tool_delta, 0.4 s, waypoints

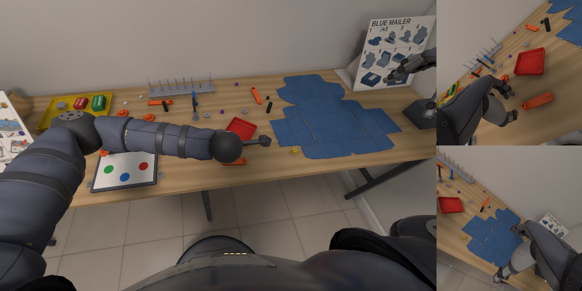R 429 267 320, 0 100 0, -14 0 99, 96, tips 15 -12 123, 21 106 124, 4 106 125, -13 107 122, -28 104 102. L 13 521 322, -1 100 0, 17 0 -98, 32, tips 15 -23 124, 24 -70 125, 6 -70 125, -10 -40 66, -22 -40 59. Base. Camera 1395, 0 83 56, 100 0 0

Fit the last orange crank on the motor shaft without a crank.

R501500500t500500500 L509503505500500502499t500500500i500500500m500500500r500500499l500500500 B500500500
